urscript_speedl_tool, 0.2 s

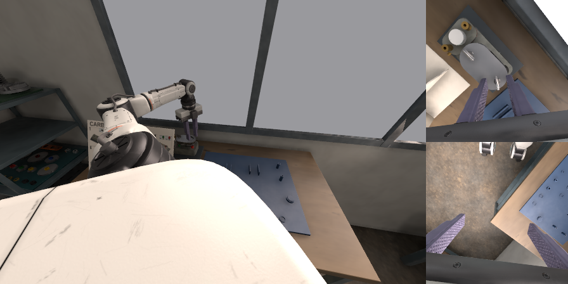R 347 164 46, 0 100 0, -34 0 94, 128. L -114 454 636, 0 100 0, 71 0 70, 38. Base. Head 70 38. Camera 587, 0 61 79, 100 0 0

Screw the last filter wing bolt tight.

speedl(in_tool([0.000, 0.000, 0.000, 0.00, 0.00, 0.00]), a=5) # right
rq_move(0) # right
speedl(in_tool([-0.005, -0.001, 0.000, 0.00, 0.00, -0.02]), a=5) # left
rq_move(179) # left
set_base([0.000, 0.000, 0.00])
set_head([0.00, 0.00])
